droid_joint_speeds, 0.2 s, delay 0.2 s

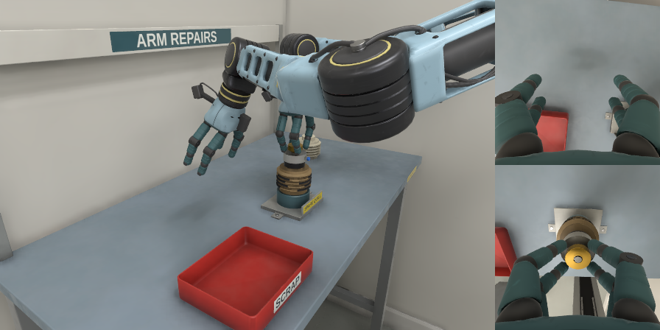R joints 66 -12 -66 51 53 -96 144, 505 89 162, 0 0 -100, 4 -100 0, 27, tips 18 -22 131, 19 22 131, -19 22 131, -19 -22 131. L joints 56 48 -59 89 -128 75 -49, 603 283 174, 41 4 -91, 9 -100 0, 97, tips 19 57 131, 19 -57 131, -19 -57 131, -19 57 131. Torso joints 830. Base. Camera 129 825 438, 53 -76 -37, -82 -57 -1

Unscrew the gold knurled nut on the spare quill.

[0.00, 0.00, 0.00, 0.00, 0.00, 0.00, 0.00, 0.89, 0.000, 0.016, 0.000, 0.000, -0.014, 0.000, 0.000, -0.014, 0.000, 0.000, 0.012, 0.000, 0.00, 0.00, 0.00, 0.00, 0.00, 0.00, 0.00, 0.12, 0.000, 0.000, 0.000, 0.000, 0.000, 0.000, 0.000, 0.000, 0.000, 0.000, 0.000, 0.000, 0.000, 0.000, 0.000, 0.00]
